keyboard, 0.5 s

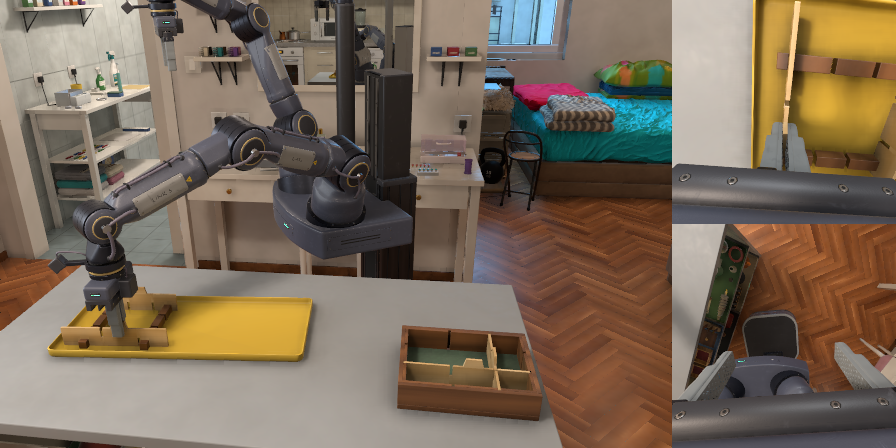R -449 170 1540, 0 100 0, -36 0 93, 110. L -427 591 909, 1 100 0, 5 0 100, 3. Base. Camera 634, -1 38 92, 100 2 0

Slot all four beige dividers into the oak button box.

L> r22 x3
